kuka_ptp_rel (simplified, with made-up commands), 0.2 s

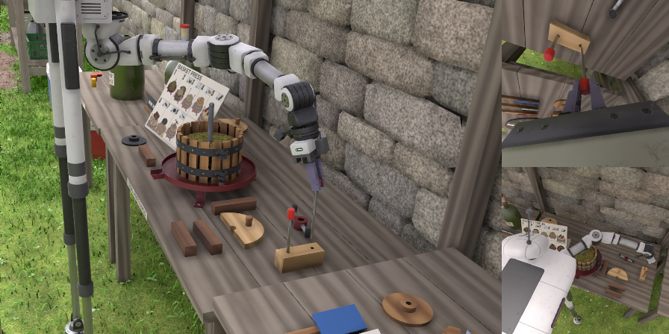R joints 29 96 100 61 93 68 141, 627 -625 225, 21 -28 -94, 80 60 0, 16. Torso joints 670. Base. Camera -80 -1668 794, 41 82 -40, 91 -42 7

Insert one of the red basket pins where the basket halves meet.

PTP_REL {A1 -5.55, A2 3.17, A3 -1.17, A4 9.25, A5 -0.65, A6 1.36, A7 -3.52}
GRIP(0.4)
